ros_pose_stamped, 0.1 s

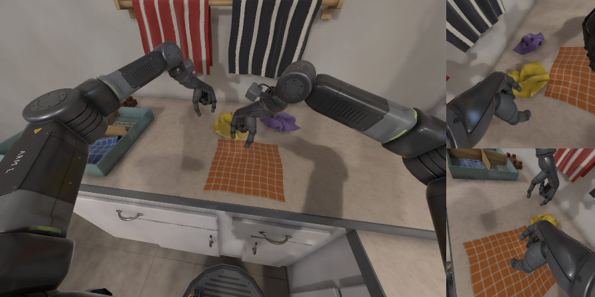R 462 10 121, -22 13 -97, 74 67 -8, 32, tips 15 15 125, 15 79 126, 6 44 74, -10 40 66, -21 39 60. L 618 157 124, -20 -8 -98, -72 69 9, 32, tips 15 -15 124, 15 -79 126, 6 -44 74, -10 -40 66, -21 -39 59. Base. Head 8 42. Camera 93 12 433, 71 10 -69, 14 -99 0
right_pose: {position: {x: 0.4622, y: 0.0101, z: 0.1208}, orientation: {x: -0.405, y: -0.905, z: -0.012, w: 0.128}}
right_gripper: {position: 0.0320}
right_thumb: {thumb_x: 0.0147, thumb_y: 0.0146, thumb_z: 0.1246}
right_index: {index_x: 0.0153, index_y: 0.0793, index_z: 0.1257}
right_middle: {middle_x: 0.0058, middle_y: 0.0438, middle_z: 0.0744}
right_ring: {ring_x: -0.0098, ring_y: 0.0401, ring_z: 0.0658}
right_little: {little_x: -0.0210, little_y: 0.0392, little_z: 0.0598}
left_pose: {position: {x: 0.6177, y: 0.1571, z: 0.1236}, orientation: {x: 0.396, y: -0.912, z: -0.001, w: 0.107}}
left_gripper: {position: 0.0320}
left_thumb: {thumb_x: 0.0148, thumb_y: -0.0146, thumb_z: 0.1243}
left_index: {index_x: 0.0152, index_y: -0.0794, index_z: 0.1256}
left_middle: {middle_x: 0.0065, middle_y: -0.0438, middle_z: 0.0738}
left_ring: {ring_x: -0.0097, ring_y: -0.0401, ring_z: 0.0660}
left_little: {little_x: -0.0213, little_y: -0.0388, little_z: 0.0594}
base: {forward: 0.0000, left: 0.0000, turn_left: 0.000}
head: {pan: 0.139, tilt: 0.732}

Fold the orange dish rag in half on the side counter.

right_pose: {position: {x: 0.4385, y: -0.0020, z: 0.1156}, orientation: {x: -0.344, y: -0.933, z: -0.002, w: 0.107}}
right_gripper: {position: 0.0319}
right_thumb: {thumb_x: 0.0148, thumb_y: 0.0143, thumb_z: 0.1246}
right_index: {index_x: 0.0148, index_y: 0.0794, index_z: 0.1257}
right_middle: {middle_x: 0.0062, middle_y: 0.0435, middle_z: 0.0737}
right_ring: {ring_x: -0.0098, ring_y: 0.0400, ring_z: 0.0657}
right_little: {little_x: -0.0212, little_y: 0.0393, little_z: 0.0596}
left_pose: {position: {x: 0.6123, y: 0.1311, z: 0.1202}, orientation: {x: 0.334, y: -0.939, z: -0.005, w: 0.088}}
left_gripper: {position: 0.0321}
left_thumb: {thumb_x: 0.0149, thumb_y: -0.0143, thumb_z: 0.1243}
left_index: {index_x: 0.0152, index_y: -0.0787, index_z: 0.1257}
left_middle: {middle_x: 0.0064, middle_y: -0.0438, middle_z: 0.0732}
left_ring: {ring_x: -0.0098, ring_y: -0.0402, ring_z: 0.0659}
left_little: {little_x: -0.0210, little_y: -0.0388, little_z: 0.0592}
base: {forward: 0.0000, left: 0.0001, turn_left: 0.000}
